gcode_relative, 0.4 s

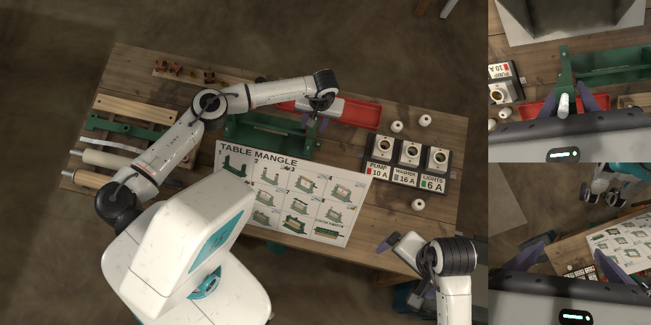R 393 -310 1150, 0 0 -100, 0 100 0, 128. L 614 120 884, -2 -1 -100, -50 87 0, 43. Base. Camera 94 -146 2214, 21 24 -95, 70 -71 -3

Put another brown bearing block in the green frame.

T2 G91 G1 X0.2 Y0.2 Z75.7
